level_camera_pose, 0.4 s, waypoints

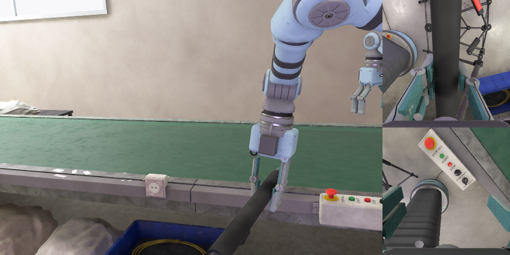R 597 266 1206, 0 100 0, 89 0 46, 120. L 138 321 686, -14 99 -3, -88 -11 46, 30. Camera 1392, -1 24 97, 100 4 0
R649566551500600500589500546120 L534580421486599497412489546030

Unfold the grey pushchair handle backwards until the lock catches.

L533579422486599497412489546025
